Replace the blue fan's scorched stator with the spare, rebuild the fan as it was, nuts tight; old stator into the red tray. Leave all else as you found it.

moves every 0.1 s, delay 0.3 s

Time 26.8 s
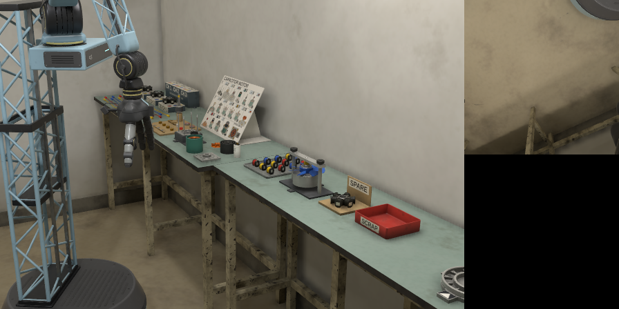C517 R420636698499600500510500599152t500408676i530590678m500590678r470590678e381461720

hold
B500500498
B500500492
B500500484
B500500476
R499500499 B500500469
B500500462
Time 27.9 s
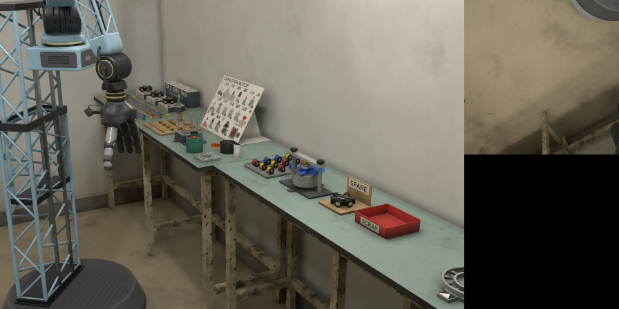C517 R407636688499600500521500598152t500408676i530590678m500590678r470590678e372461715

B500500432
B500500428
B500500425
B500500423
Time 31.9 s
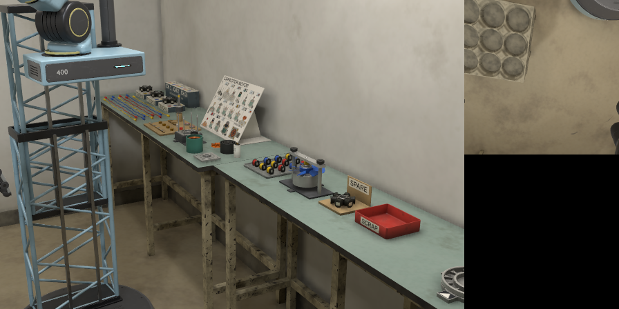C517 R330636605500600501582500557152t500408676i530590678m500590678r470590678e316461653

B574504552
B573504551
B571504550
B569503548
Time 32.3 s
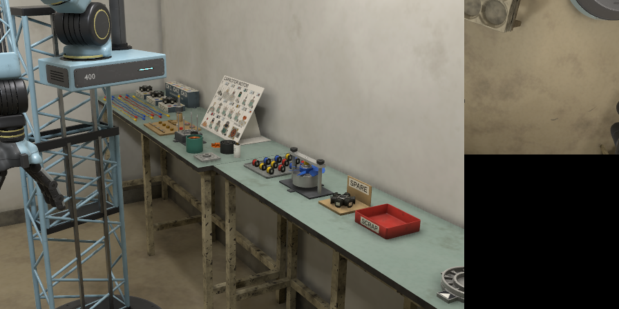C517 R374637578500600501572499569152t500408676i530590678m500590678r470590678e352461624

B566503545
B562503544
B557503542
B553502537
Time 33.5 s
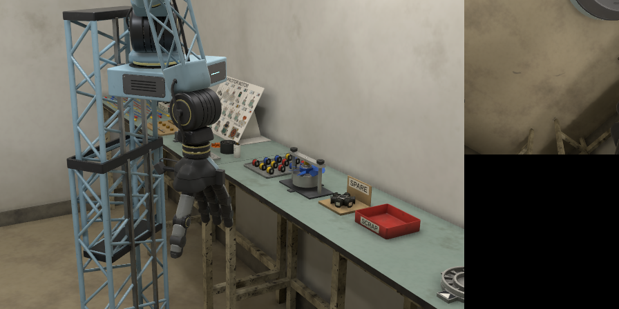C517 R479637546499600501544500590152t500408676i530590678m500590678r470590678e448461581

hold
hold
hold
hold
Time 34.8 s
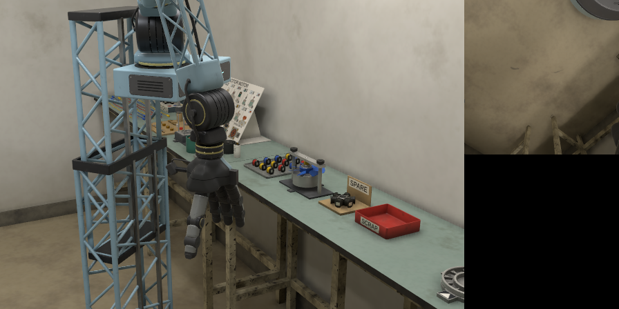C517 R485636546500600501543500590152t500408676i530592678m500590678r470592678e455461579

Ri500515489r500515489
Ri500507494r500507494
hold
hold
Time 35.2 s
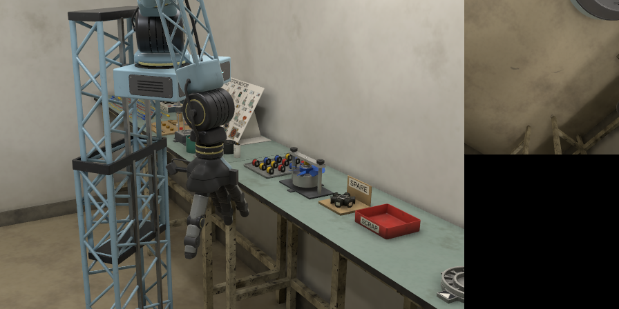C517 R485636546500600501543500590152t500407676i530620661m500590678r470620661e455461579

R505498505t500504500m500496500
R512496514500501500500t500507500m500493500
R522494526500502500500t500510500m500490500
R532491536499503500500t500511500m500490500
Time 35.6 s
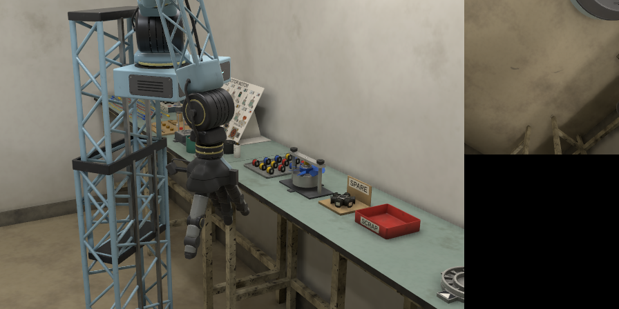C517 R485636546500600501543500590152t500407676i530620661m500590678r470620661e455461579

R539489543500504500500t500510499m500490499
R542487546500504500500t500508499m500490499
R543487548500504500500t500507499m500490499
R543487548500504500500t500506500m500489500
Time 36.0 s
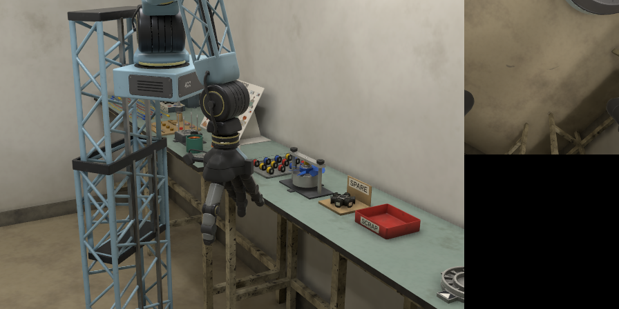C517 R496633557500600500546500589135t500419676i530620661m500578679r470620661e464456584

R543488548501504500500t500507500m500489500
R542488548501504500500t500507500m500488500
R542488547501504500500t500508500m500488500
R543488548501503500500t500509500m500488500
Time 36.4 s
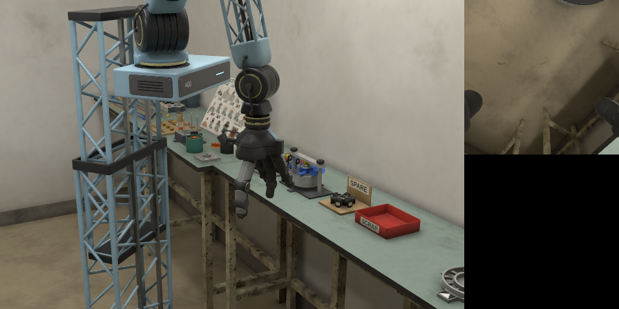C517 R514628577500600499552501586114t500427676i530620661m500565678r470620661e483449597

R542487549501504500500t500509500m500489500
R540487550500504500500t500509500m500489500
R537487551500504500500t500509500m500488500
R535487553501504499500t500509500m500488500
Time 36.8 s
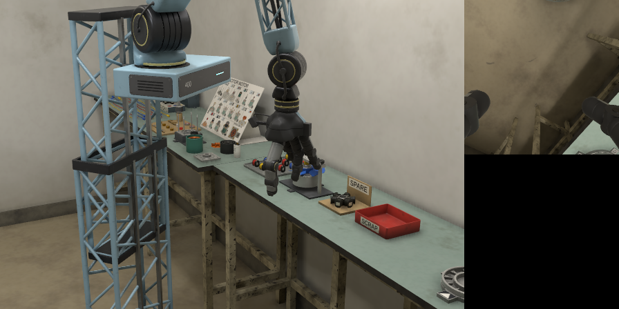C517 R532623597500600500556500583092t500436676i530620661m500551678r470620661e498444611

R533487554501504499500t500509500m500488500
R530487555501504500500t500510500m500490500
R528487558501504500500t500511500m500495500
R525487559500504500500t500512500m500497500
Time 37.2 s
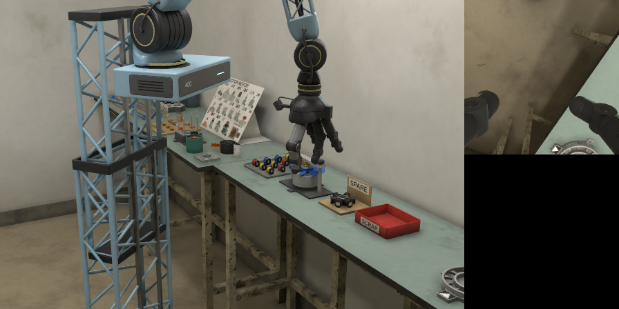C517 R548617619500600500562500579069t500445676i530620661m500537678r470620661e508440628

R521486560500504500500t500512500m500498500
R517486561501504500500t500512500
R515486561501505499500t500504499i500504496m500494499r500504496
R512486561501505500500t500515496i500501499m500475492r500501499
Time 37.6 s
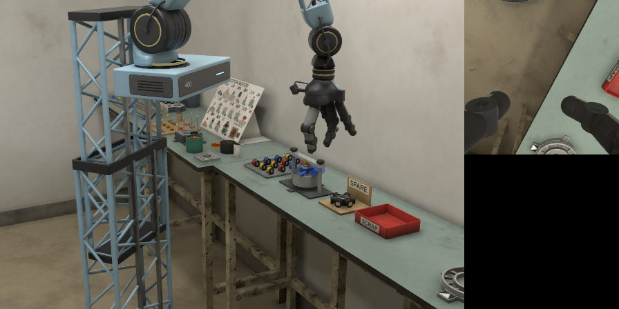C517 R560612643500600499567501575050t500457676i530620661m500530678r470620661e514436645

R508487563501504500500t500502500i500505496m500501501r500505496e498493540
R506487564501504500500t500502500m500503501e496493540
R503486564500504500500t500499502i500505496m500514504r500505496e494494537
R500486563500504500500t500500501i500504496r500504496e492495534
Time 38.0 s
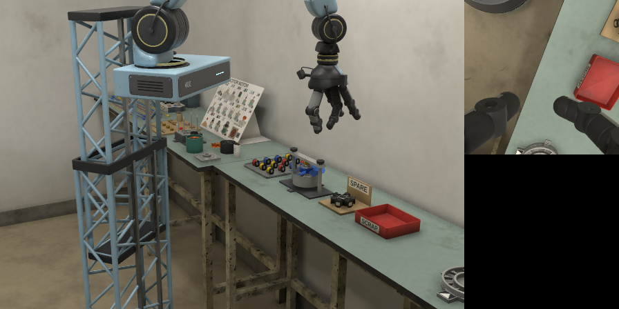C517 R566606670500600500572500569025t500468675i530619662m500517674r470619662e515433662

R497487562501504500500i500502498r500502498e491495532
R495488562501504500500e491496530
R495488562501504500500e491497529
R495487562501504500500
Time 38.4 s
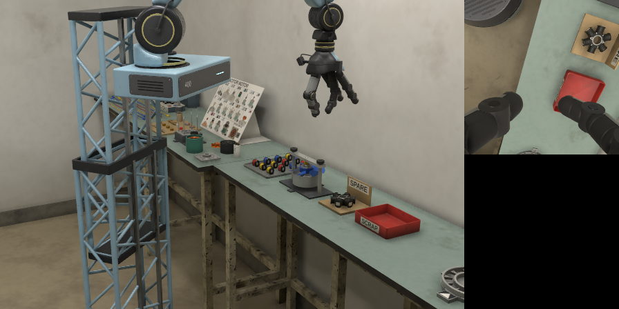C517 R567600697500600499576501565036t500468676i530624658m500528678r470624658e512430679

R494487563501504500500
R494487563501504500500
R494487563500504500500
R495487563500504500500
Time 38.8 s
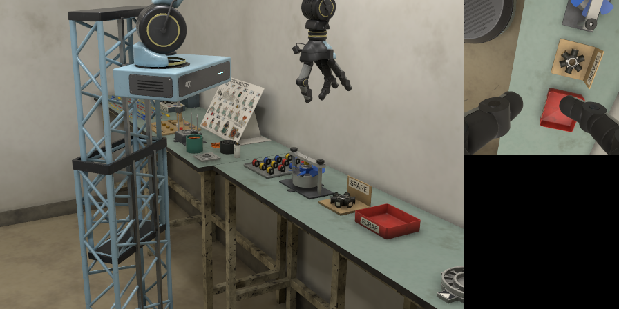C517 R565595723500600500580500560037t500469676i530624657m500529678r470624657e508429692

R494488564501504500500
R494488563501504500500
R494487563501504500500
R494487563501504500500
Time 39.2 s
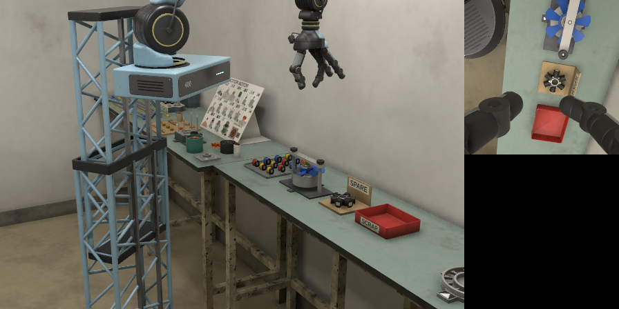C517 R564589750500600499584500555037t500469676i530624657m500529678r470624657e505430705

R494488560501504500500
R495489556501504500500
R496490546501503500500
R497493532500502500500
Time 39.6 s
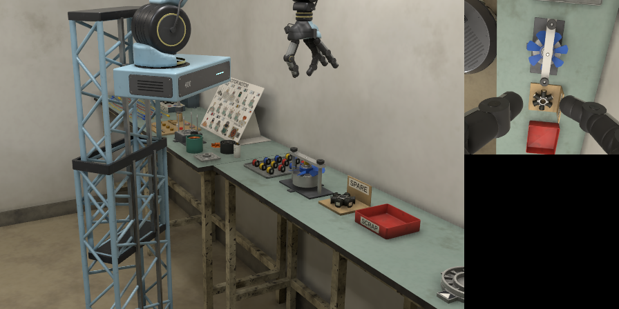C517 R561584777500600500587500549037t500469676i530624657m500529678r470624657e504433716

R498496518
hold
hold
R500499499
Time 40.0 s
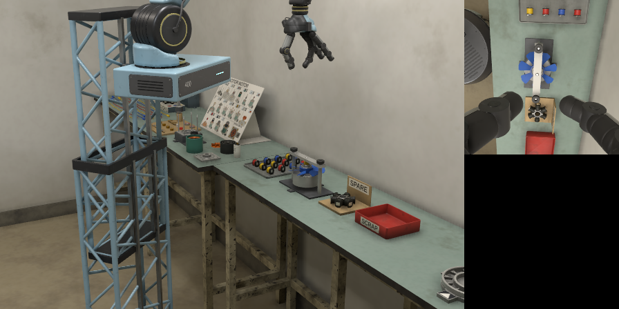C517 R560580795500600499589501546037t500469676i530624657m500529678r470624657e504436726

hold
hold
R501499499
hold
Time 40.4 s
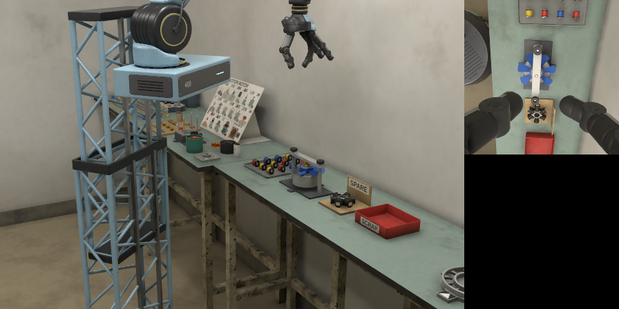C517 R560580796500600500589500546037t500469676i530624657m500529678r470624657e504437727

hold
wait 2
R499503500e498502501
R499507499e498507501
R500513500e499513500
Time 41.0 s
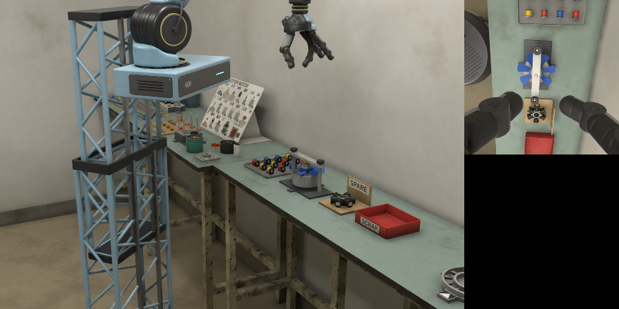C517 R560580795500600500589500546037t500469676i530624657m500529678r470624657e504437726

R500517500e500517499
R500521499e500520500
R500525499e501522501
R500526500e502523501
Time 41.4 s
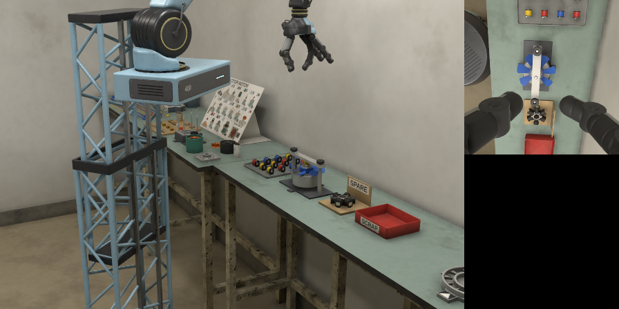C517 R560584796500600500589500546037t500469676i530624657m500529678r470624657e503440727

R500523500e500522500
R500521500e499521499
R499521500e499521499
R500522500e500521500
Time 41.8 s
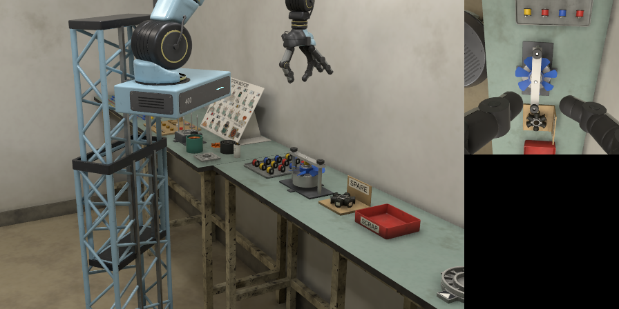C517 R560595795500600500589500546037t500469676i530624657m500529678r470624657e504449727

R500520500e499520499
R500520499e499520499
R500519499e499520499
R500521500e500521500
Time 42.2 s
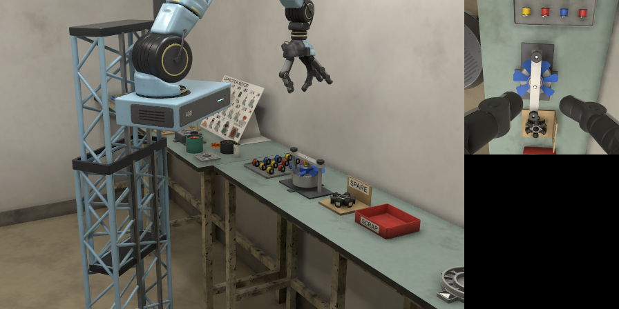C517 R560604795500600500589500546037t500469676i530624657m500529678r470624657e504458727

R500520500e500521499
R500521500e500521499
R500521499e500521500
R500522500e500521500
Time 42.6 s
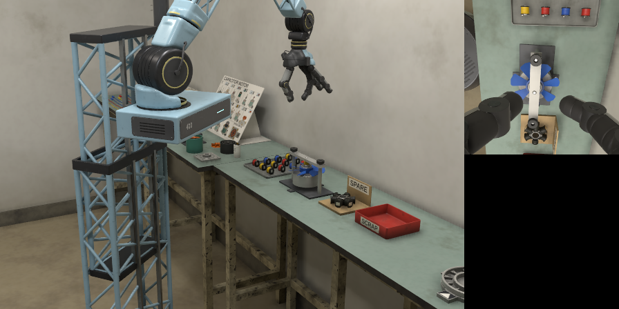C517 R560613795500600500589500546037t500469676i530624657m500529678r470624657e504467727

R500521500e499521500
R499521500e499521500
R499520499e499520499
R500521500e500520499
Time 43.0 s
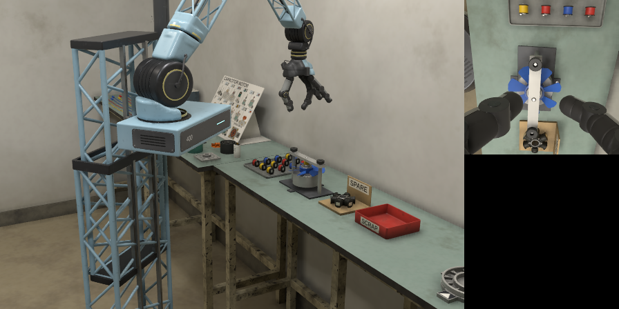C517 R560622795500600500589500546037t500469676i530624657m500529678r470624657e504476727

R500519500e500520499
R500520500e500520499
R500519499e499520499
R500516499e498519498
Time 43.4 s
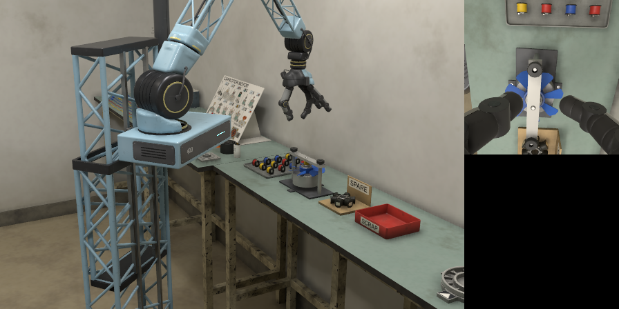C517 R560631795500600500589500546037t500469676i530624657m500529678r470624657e504485727

R500511500e497515498
R500506500e498508499
hold
hold
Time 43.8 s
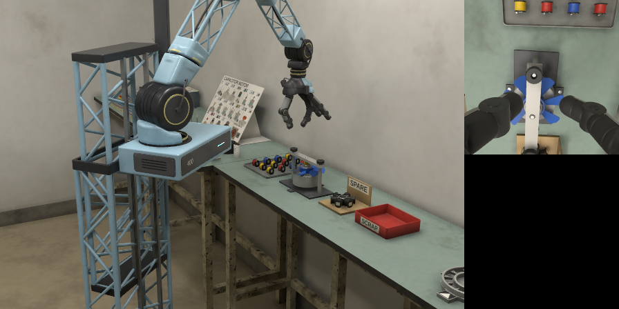C517 R560638795500600500589500546037t500469676i530624657m500529678r470624657e504494727

hold
hold
R499503499500510500500t500498500m500503500
R498506499500521500500
R496510499500534500500m500502500
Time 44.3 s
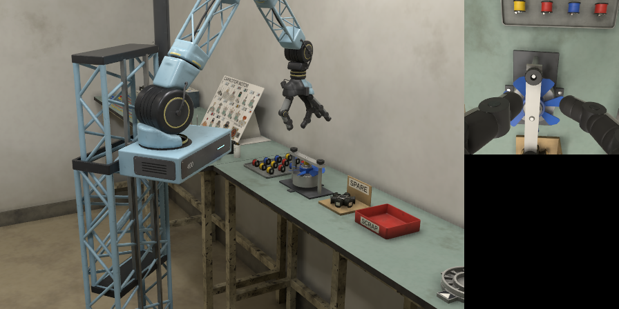C517 R560639795500600500589500546037t500469676i530624657m500529678r470624657e503496727

R496513499500543500500
R496514499501547499500
R496514499500548499500
R496514498500549500500
